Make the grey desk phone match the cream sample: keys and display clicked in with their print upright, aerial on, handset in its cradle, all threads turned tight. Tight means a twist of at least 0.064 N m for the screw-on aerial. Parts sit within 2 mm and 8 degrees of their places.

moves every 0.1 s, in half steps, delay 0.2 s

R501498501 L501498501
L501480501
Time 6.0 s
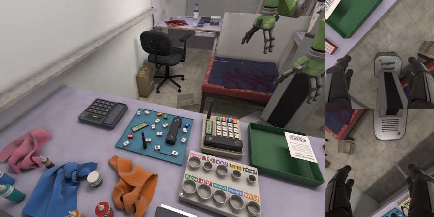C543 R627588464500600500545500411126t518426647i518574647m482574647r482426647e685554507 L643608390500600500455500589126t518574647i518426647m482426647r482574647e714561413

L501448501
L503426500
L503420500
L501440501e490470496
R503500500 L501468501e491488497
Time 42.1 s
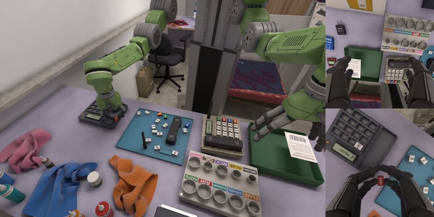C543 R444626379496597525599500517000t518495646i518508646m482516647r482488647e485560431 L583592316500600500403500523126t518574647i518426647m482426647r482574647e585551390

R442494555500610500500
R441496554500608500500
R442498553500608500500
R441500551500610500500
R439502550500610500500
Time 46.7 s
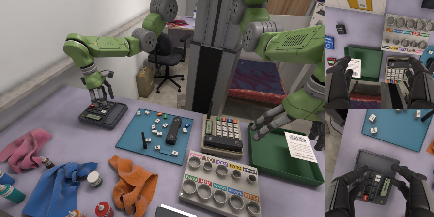C543 R437619391519598493504492400051t518466646i518534647m482534647r482466647e479571448 L583592316500600500403500523126t518574647i518426647m482426647r482574647e585551390

R621500457500446506500
R621502460500446506500
R621504460499446507500
R619506459497446509500
R618510457497446509500
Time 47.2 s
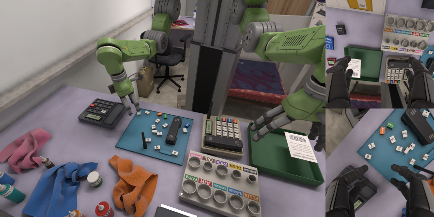C543 R465619381513599501546495411052t518466646i518534647m482534647r482466647e493573446 L583592316500600500403500523126t518574647i518426647m482426647r482574647e585551390

R616514459496446507500
R616518461494448506500
R614528462493448504500
R607538466493450504500
R576544475493462504500
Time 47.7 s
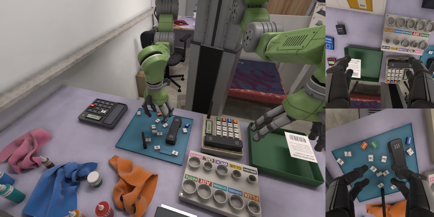C543 R498623369503600503584499446052t518466646i518534647m482534647r482466647e504574443 L583592316500600500403500523126t518574647i518426647m482426647r482574647e585551390

R542544488496478502500
R514528497497490500500
R503510500
R499500501
hold
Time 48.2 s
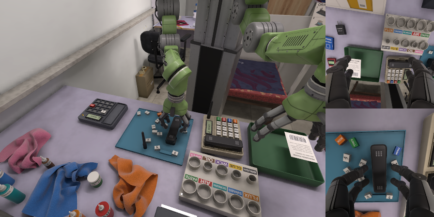C543 R512632364499600501595501469052t518466646i518534647m482534647r482466647e509575441 L583592316500600500403500523126t518574647i518426647m482426647r482574647e585551390

hold
hold
R499518504t500505500i500494500m500495500r500505500
R499534504
R499528504t500505500m500495500r500505500
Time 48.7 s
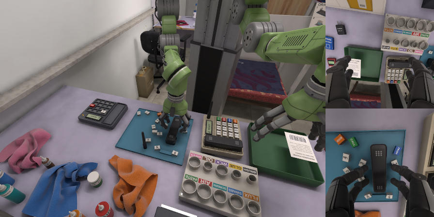C543 R512632364500600500595500468051t518467646i518534647m482534647r482466647e509575441 L583592316500600500403500523126t518574647i518426647m482426647r482574647e585551390

R499510501499500499500t500505500i500494500m500495500r500505500
R499500501t500505500i500494500m500495500r500505500
Rt500505500i500494500m500495500r500505500
Rt500499500i500499500m500495500r500505500
Rt500503499i500494498m500495499r500505499
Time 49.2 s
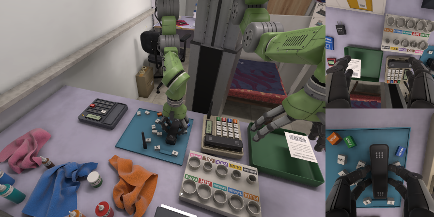C543 R511637364500600500595500468036t518474647i518526647m482526647r482474647e509576442 L583592316500600500403500523126t518574647i518426647m482426647r482574647e585551390

Rt500510497i500485495m500487496r500513496
Rt500516495i500477492m500479492r500522492
Rt500517494i500475491m500477491r500524491
hold
R500490503i500476491
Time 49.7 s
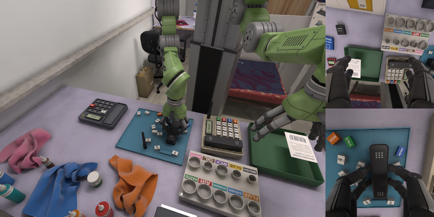C543 R511637364500600500595500468033t518475646i518524647m482524646r482475646e509576442 L583592316500600500403500523126t518574647i518426647m482426647r482574647e585551390

R500480503
R497454503
R493428504
R481400512
R464390518
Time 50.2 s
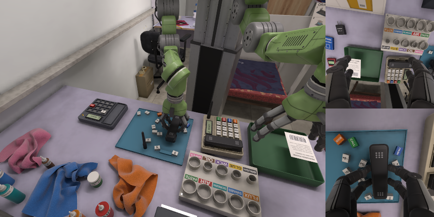C543 R511631364500600500595500468032t518476646i518524647m482524646r482476646e509576442 L583592316500600500403500523126t518574647i518426647m482426647r482574647e585551390

R433402522
R404426520
R383460513
R374490505
R378524495
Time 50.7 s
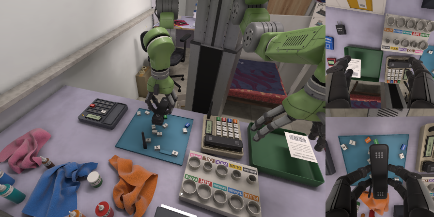C543 R496609368501600499595499468032t518476646i518524647m482524646r482476646e505570442 L583592316500600500403500523126t518574647i518426647m482426647r482574647e585551390

R389552486
R415584483
R442600483
R471592489
R490566496
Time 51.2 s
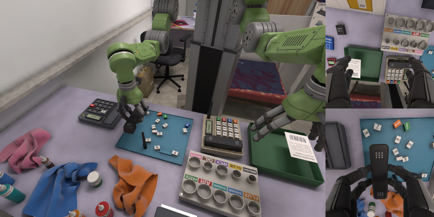C543 R470618365501600501595499468032t518476646i518524647m482524646r482476646e495569437 L583592316500600500403500523126t518574647i518426647m482426647r482574647e585551390

R499536501
hold
hold
hold
R501508501
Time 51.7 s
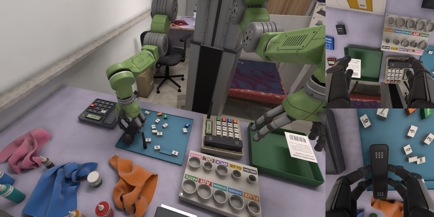C543 R466633364500600500595500468032t518476646i518524647m482524646r482476646e494572436 L583592316500600500403500523126t518574647i518426647m482426647r482574647e585551390

R500518503
R500520503
R500514503
R500508503
hold
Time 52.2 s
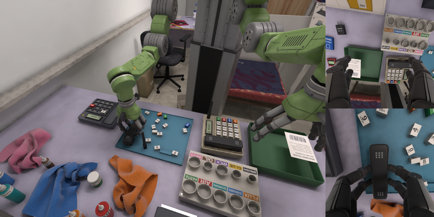C543 R466636364500600500595500468032t518476646i518524647m482524646r482476646e494572436 L583592316500600500403500523126t518574647i518426647m482426647r482574647e585551390

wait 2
R500498503t500508498i500488497m500488497r500512497
R500496503t500501500i500499500m500499500r500501500
Rt500499500i500501500m500501500r500499500
Rt500499500i500501500m500501500r500499500
Rt500498500i500501500m500501500r500498500
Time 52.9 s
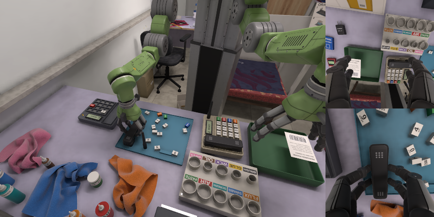C543 R466637364500600500595500468035t518475647i518525647m482525647r482474647e494573436 L583592316500600500403500523126t518574647i518426647m482426647r482574647e585551390

R501494501t500498500i500502500m500502500r500498500
R501474501t500492500i500509500m500508500r500493500
R500454503t500494500i500507500m500507500
R499462501
R500484503
Rt500499500
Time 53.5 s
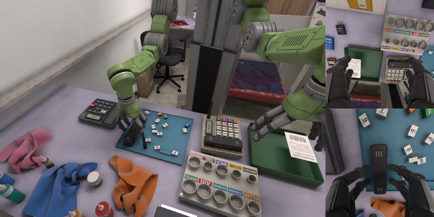C543 R466632364500600500595500468049t518467647i518532647m482532647r482468647e494572436 L583592316500600500403500523126t518574647i518426647m482426647r482574647e585551390

hold
R500496503500502500500t500503500i500496500m500497500r500503500
R507482507501506499500t500509500i500491500m500491500r500509500
R519470512501516499500t500503500i500498500m500498500r500502500
R541474514507544496500t500506499i500491498m500491498r500509498
R563492515513572493500t500502500i500497500m500497500r500503500
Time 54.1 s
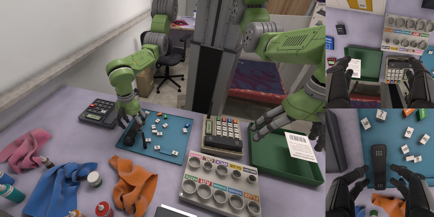C543 R467629364501600500594500467044t518470647i518530647m482531647r482469647e494572436 L583592316500600500403500523126t518574647i518426647m482426647r482574647e585551390

R575504508514588491500t500505500i500495500m500495500r500505500
R576510501511590488500t500504501i500497501m500497501r500503501
R575514494508590486500t500504499i500493498m500493498r500507498
R572516488507590484500t500511497i500483495m500484495r500516495
R569518480505590483500t500501500i500501500m500500501r500500501
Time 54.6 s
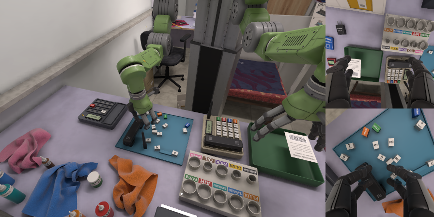C543 R482627366508599506559500420031t518477647i518523647m482524647r482476647e498573436 L583592316500600500403500523126t518574647i518426647m482426647r482574647e585551390

R562522476502586483500i500505502m500504502r500496502
R543528478500566486500
R522530485497544492500
R508520494498522496500t500499500i500501500
Rm500501500r500499500
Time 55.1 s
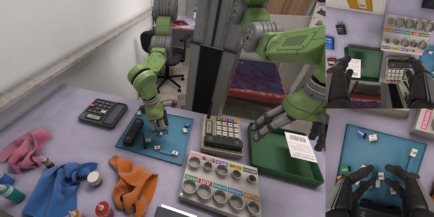C543 R499633361524597498491501400025t518479646i518520647m482520646r482480646e500576437 L583592316500600500403500523126t518574647i518426647m482426647r482574647e585551390

R499500501
hold
Rt500503500i500497500m500497500r500503500
R499512501497498500500t500505500i500495500m500495500r500505500
R497522503i500495500r500505500
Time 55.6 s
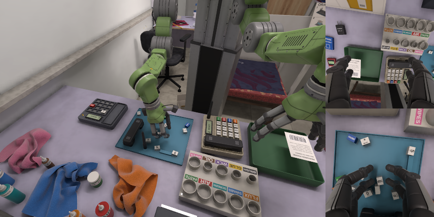C543 R500636360525597496481501402027t518478646i518521647m482521646r482479647e501576438 L583592316500600500403500523126t518574647i518426647m482426647r482574647e585551390

R499520504t500505500i500495500m500495500r500505500
Rt500505500i500495500m500495500r500505500
Rt500505500i500495500m500495500r500505500
Rt500505500i500495500m500500499r500501500
Rt500505500i500495500m500500499
